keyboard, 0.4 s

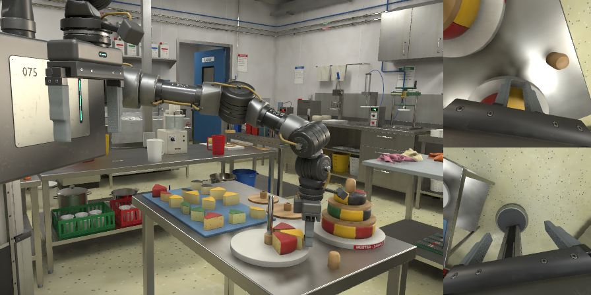R -192 57 523, 0 100 0, -29 0 -96, 110. L 247 398 931, 0 100 0, -19 0 -98, 26. Base. Camera 439, 0 15 99, 100 -2 0

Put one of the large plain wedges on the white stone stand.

L> a14 r1 w3
